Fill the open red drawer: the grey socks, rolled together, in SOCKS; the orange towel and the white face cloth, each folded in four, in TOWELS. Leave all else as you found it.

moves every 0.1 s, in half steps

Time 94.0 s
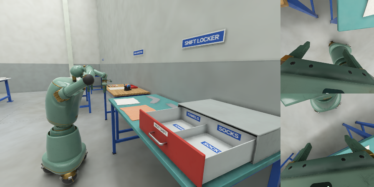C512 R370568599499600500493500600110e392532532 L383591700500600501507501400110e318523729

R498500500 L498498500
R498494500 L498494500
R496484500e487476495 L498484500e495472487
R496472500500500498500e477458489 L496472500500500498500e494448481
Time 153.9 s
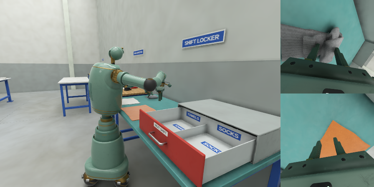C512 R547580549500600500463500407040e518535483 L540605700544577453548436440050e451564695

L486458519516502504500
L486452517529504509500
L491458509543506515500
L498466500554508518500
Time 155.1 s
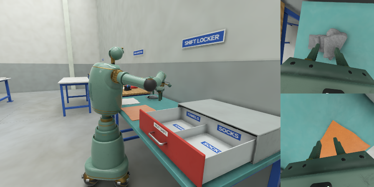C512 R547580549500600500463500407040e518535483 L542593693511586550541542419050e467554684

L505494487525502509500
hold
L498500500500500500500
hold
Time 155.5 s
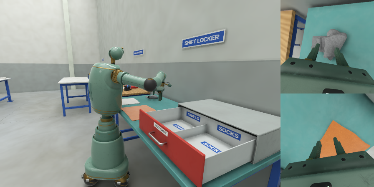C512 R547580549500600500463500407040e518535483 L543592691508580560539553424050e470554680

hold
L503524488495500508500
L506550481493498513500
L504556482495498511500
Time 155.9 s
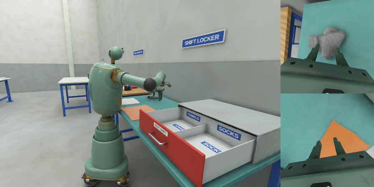C512 R547580549500600500463500407040e518535483 L544597689504582557536552423050e472554676

L501550490
L500542496
L500534498
L500520500
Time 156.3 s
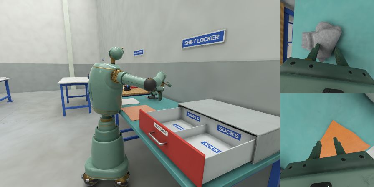C512 R547580549500600500463500407040e518535483 L544607688502582557536552423050e473556672

hold
L498504500
hold
L498504500500500502460
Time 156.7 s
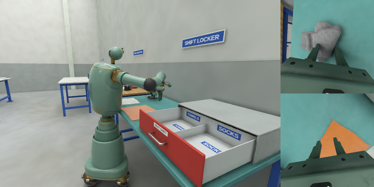C512 R547580549500600500463500407040e518535483 L544607688502582557536552423049e473556672

L498506504500500502460
L497504506500500500490
L495504508500500500493
L495504508500500500491
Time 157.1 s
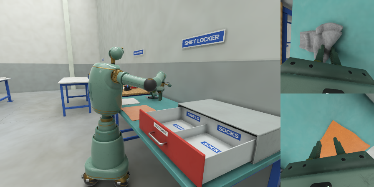C512 R547580549500600500463500407040e518535483 L544609688502582557535553422014e473557672

L495504508500500500493
L495506506500500500493
L498506504500500500494
L498504502498500500494
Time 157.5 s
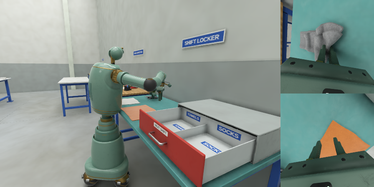C512 R547580549500600500463500407040e518535483 L543609689502582557535553423012e472557673

L498504502498500500494
hold
hold
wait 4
L503492490488500497500
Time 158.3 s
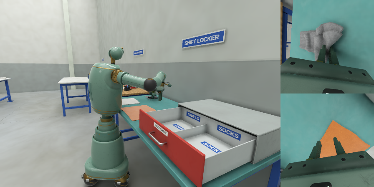C512 R547580549500600500463500407040e518535483 L543609689502582557535552423012e472557673

L506480483477498491500
L503470488465496488500
L496464502455492485500
L486464519447490484500
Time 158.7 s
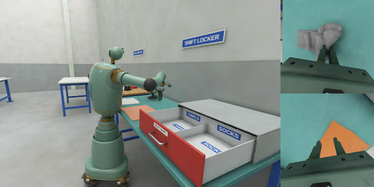C512 R547580549500600500463500407040e518535483 L544604687508593536542530414011e468557680

L481468530443490484500e452496569
L478474536442490482500
L478478536444492482500
L476484536444492480500
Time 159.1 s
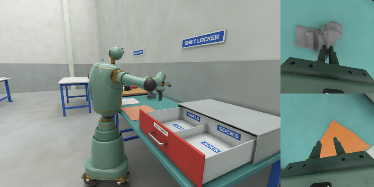C512 R547580549500600500463500407040e518535483 L540598694520598497549487414011e458557693

L476492538444492480500
L473502543446494480500
L473512545448494480500
L475522542458494483500
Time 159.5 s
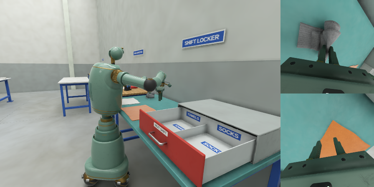C512 R547580549500600500463500407040e518535483 L534598703535585460548448429011e448560699

L478530534471496489500
L483532524484496496500
L488528517492498501500
L493516509
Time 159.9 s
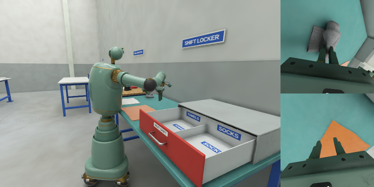C512 R547580549500600500463500407040e518535483 L530605709540576449547435440011e447562699

hold
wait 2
L500500500
hold
hold
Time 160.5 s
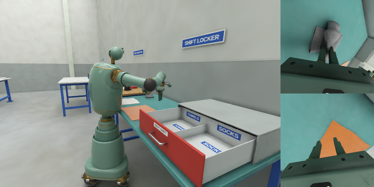C512 R547580549500600500463500407040e518535483 L530605710539576449547436439011e447561699

hold
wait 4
L500500500500500500540
L500500500500500500540
L498498498500500500540
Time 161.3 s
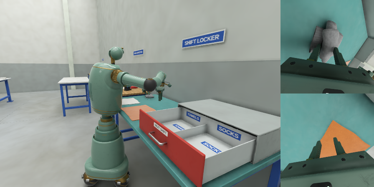C512 R547580549500600500463500407040e518535483 L530606710539577449547436439051e447561699

L498498498500500500519
L496504502
hold
L498504502
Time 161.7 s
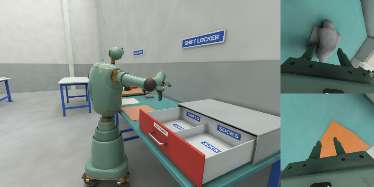C512 R547580549500600500463500407040e518535483 L530605709539576449547435439069e447561699

L493492509
L488478515504498500500
L486458517511498505500
L486446515521498510500
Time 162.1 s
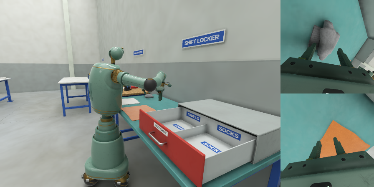C512 R547580549500600500463500407040e518535483 L528600712538579452548439437070e445560702

L495448506534496518500
L505462494546496523500
L510478485554496526500
L514488479554496526500
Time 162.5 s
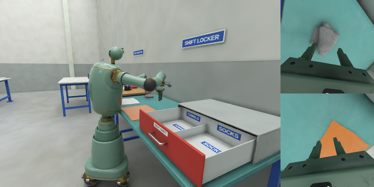C512 R547580549500600500463500407040e518535483 L529592711525595481558470424070e447555703

L514492479548496523500
L512494483538496518500
L505496490521498510500
L500496498508500503500
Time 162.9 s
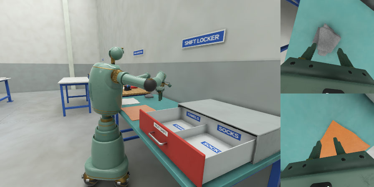C512 R547580549500600500463500407040e518535483 L531591708512599509562500422070e454551699

hold
L498500500
L500502500500502500540
L506514505500518500500
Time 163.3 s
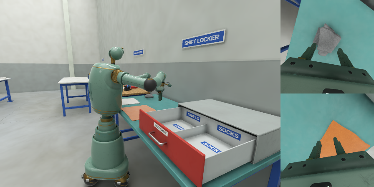C512 R547580549500600500463500407040e518535483 L531591708512599510562500421084e454551699

L513528511498534500500
L514542516498536500500
L516548516500530500500
L515552514502518500500
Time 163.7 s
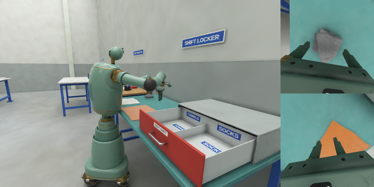C512 R547580549500600500463500407040e518535483 L535599711513599506541500409110e456553696

L513552511
L511550509
L509542507500500498500
L506524505
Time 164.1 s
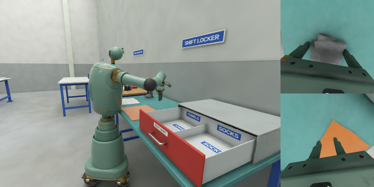C512 R547580549500600500463500407040e518535483 L537610713513599505538500408110e460555692

hold
hold
hold
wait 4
L500498500500500500460
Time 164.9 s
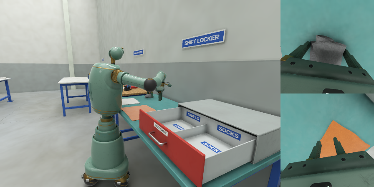C512 R547580549500600500463500407040e518535483 L537611714514599506538500408110e460555692

L500498498500500500490
L500500496500500500490
L501500494500500500490
L501498494500500500490
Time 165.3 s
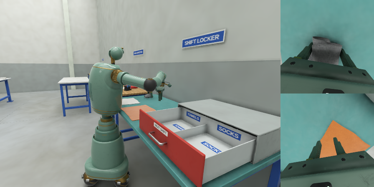C512 R547580549500600500463500407040e518535483 L538611713514599506538500408081e460555692

L501498494500500500490
L503500494500500500490
L503500494500500500490
L501498494500500500490
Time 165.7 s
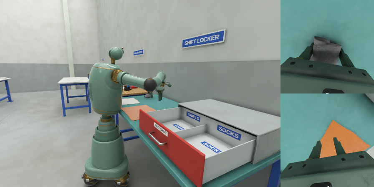C512 R547580549500600500463500407040e518535483 L538611712514599506538500408063e461555691

L500498496500500500490
L500500500500500500490
L500498500500500500490
L498498500500500500490
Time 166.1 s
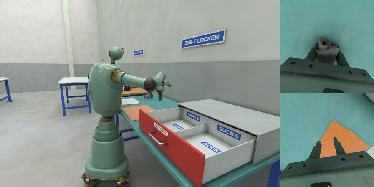C512 R547580549500600500463500407040e518535483 L538611711514599506538500408053e461555691

L498498500500500500490
L498500500500500500490
L500500500500500500490
L500500500500500500490
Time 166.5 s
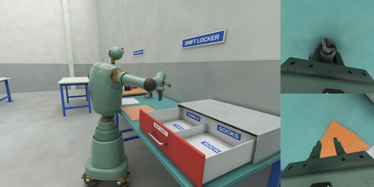C512 R547580549500600500463500407040e518535483 L538611711513599506538500408033e461555691

L498500500500500500490
L498500500500500500490
L498500500500500500490
L500500500500500498490
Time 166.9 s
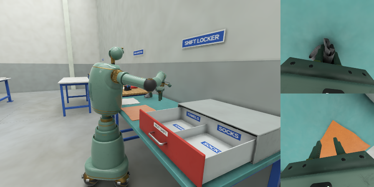C512 R547580549500600500463500407040e518535483 L538611711514599506538500408020e461555691

L500500500500500500490
L498500500500500500491
L500500500500500500491
L500500500500500500491
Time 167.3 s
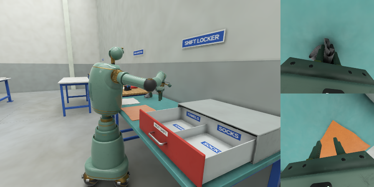C512 R547580549500600500463500407040e518535483 L538611711514599506538500408019e460556691

hold
hold
R500514500 L498482498
R500536500 L497458494500502500500
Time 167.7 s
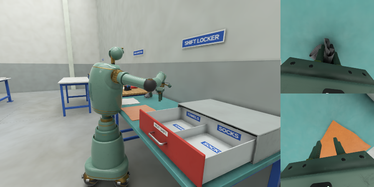C512 R547582549500600500463500407040e518536483 L538608711514599506538500407018e460555692

R498552500 L497446475500512500500
R498554500 L493448453502522502500
R500542498 L490464426502532502500
R500526498 L486480404500542504500
